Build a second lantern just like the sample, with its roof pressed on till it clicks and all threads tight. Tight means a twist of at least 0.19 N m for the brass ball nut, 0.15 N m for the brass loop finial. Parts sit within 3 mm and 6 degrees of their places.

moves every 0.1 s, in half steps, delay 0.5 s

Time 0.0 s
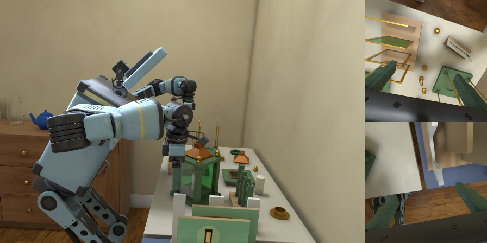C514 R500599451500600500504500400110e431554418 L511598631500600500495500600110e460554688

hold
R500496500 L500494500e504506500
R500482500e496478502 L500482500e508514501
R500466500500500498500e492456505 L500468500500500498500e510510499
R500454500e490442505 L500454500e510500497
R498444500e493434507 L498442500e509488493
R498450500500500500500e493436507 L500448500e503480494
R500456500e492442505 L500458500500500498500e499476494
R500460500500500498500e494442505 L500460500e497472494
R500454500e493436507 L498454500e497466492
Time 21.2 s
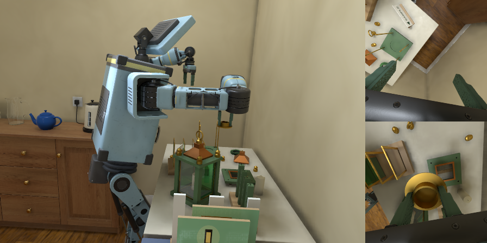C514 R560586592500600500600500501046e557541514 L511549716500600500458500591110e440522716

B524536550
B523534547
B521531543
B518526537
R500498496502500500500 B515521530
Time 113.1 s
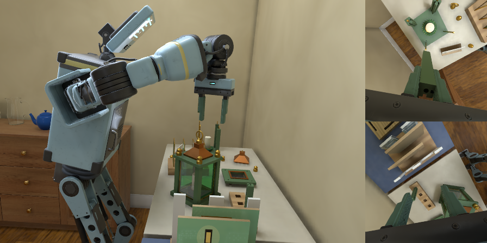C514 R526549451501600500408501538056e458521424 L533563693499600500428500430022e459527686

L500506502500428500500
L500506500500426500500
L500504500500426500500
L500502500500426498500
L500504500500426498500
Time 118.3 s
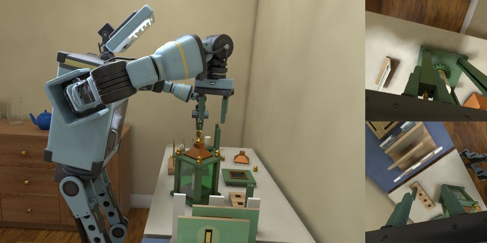C514 R526549451501600500408501538056e458521424 L534623693499600501600501498022e460548687

L500504500500500502500
L500506500500500500500
L500506500498500498500
hold
hold
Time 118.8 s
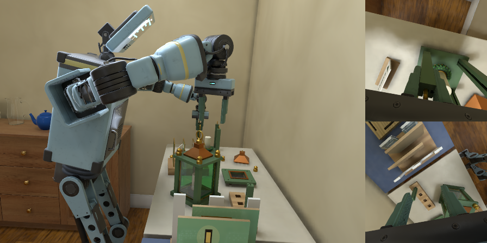C514 R526549451501600500408501538056e458521424 L533623694499600502600502498022e460548687

hold
L500500500500500500500
hold
hold
hold
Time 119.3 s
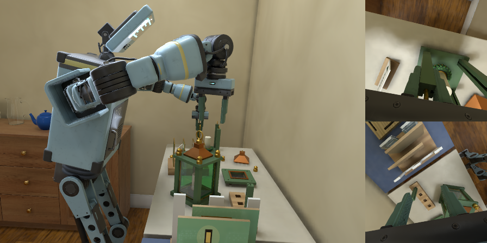C514 R526549451501600500408501538056e458521424 L533624694499600501600501498022e460548687

L500500500500500500516
hold
hold
hold
hold
hold
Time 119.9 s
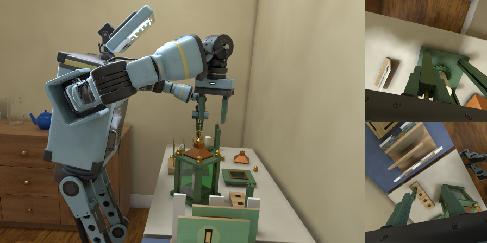C514 R526549451501600500408501538056e458521424 L533624694499600502600501498024e460548687

L500490500
L500474500
L500448500
L500426498
L502414496
L503416490
L513436469
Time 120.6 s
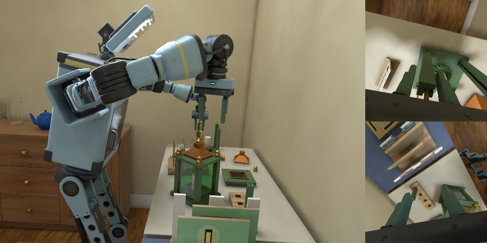C514 R526549451501600500408501538056e458521424 L533622694499600502600501498038e459547687

L523462444500500500503
L533490423
L538508412
L538518406e547498466
L539518402
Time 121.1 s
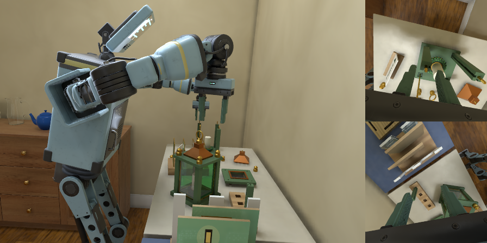C514 R526549451501600500408501538056e458521424 L534602692499600502600501498038e458541688

L539516402
L539518404498500500500
L540518408
L536518412
L530514427
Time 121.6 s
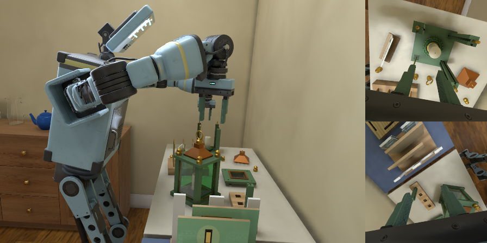C514 R526549451501600500408501538056e458521424 L543602670499600502600501498041e469540680

L523510442
L516508460
L510504477
L505502489
hold
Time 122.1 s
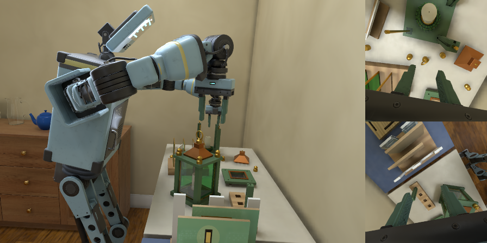C514 R526549451501600500408501538056e458521424 L554606645499600501600501498041e482543666

hold
hold
B500500497
B501500490
B502501478
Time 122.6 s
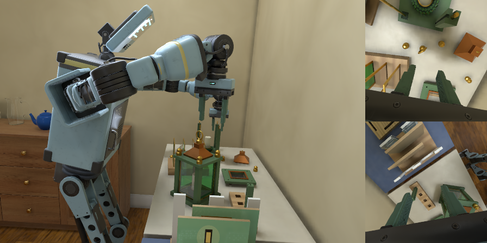C514 R526549451501600500408501538056e458521424 L557608637499600501600501498041e485544662

B502502466
B503502456
B504502447
B505502438
B505502431
B506503426
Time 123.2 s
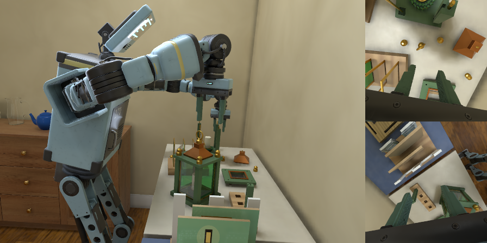C514 R521549446501600500409501543056e451521422 L561608631500600501600501493041e492544658

B506503423
B506503421
B505503421
B505503423
B506502427
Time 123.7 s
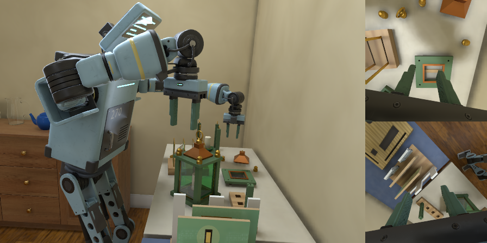C514 R497549425501600500421501562056e421521416 L577608596500600501596501471041e517544636

B505502433
B505502440
B504502448
B503502458
B502501468
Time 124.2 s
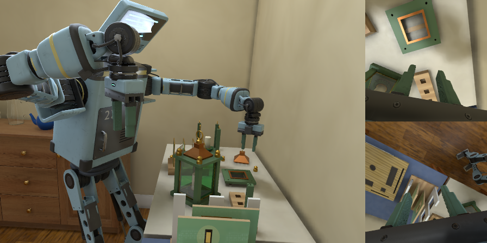C514 R460549406501600499442501582056e385521420 L585608547500600501583501445041e539544603

B501501480
B501500491
hold
hold
hold
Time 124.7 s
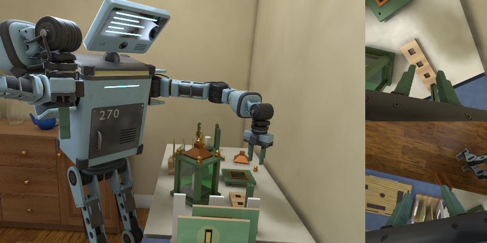C514 R432549400501600499460501591056e363521427 L583608513500600501571501429041e548544579

hold
R500502500 L500502500
R504518498502500502500e509536487 L500520500502500502500e506522499
R504540496e520580474 L498544502e514554503
R502560496502500504500e514590473 L498562502502500504500e521576508
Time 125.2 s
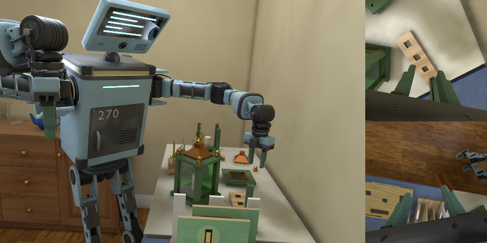C514 R428549399501600499462501592056e361521428 L582608509500600501569501428041e549544577

R500550498e500564480 L502548500500500500500e521574512
R498538502e495546486 L500538500e519570512
R496526504498500498500e493538491 L500524500498500498500e517566512
R496514504498500496500e495532492 L502508498498500498500e515560511
R498498504 L504494498498500498500e507538505
R498492502
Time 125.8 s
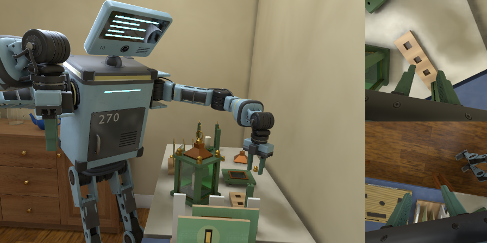C514 R429559399499600501462499592056e364537423 L582618509498600503569503428041e552558578

hold
hold
L500504500500500500500
L498500498500502500500
L495496490500506500500
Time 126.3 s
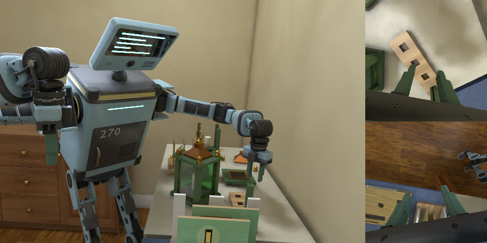C514 R428564399500600499462501592056e362543421 L582623509500600502569501428041e555570580

L490490479500514500500
L484478459500528500500
L477468442500542500500
L469458423500554500500
L464454415500560500500
